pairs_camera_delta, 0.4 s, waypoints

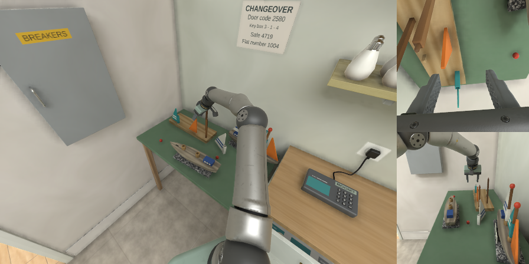R -4 -103 993, -35 45 82, -67 48 -56, 60. Head -19 41. Camera 1607, 0 -75 -66

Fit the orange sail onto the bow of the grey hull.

position x=-14 y=-16 z=+59 rotation rx=+3.7 ry=-1.3 rz=+3.6 | head pan=-0.1 tilt=+0.0
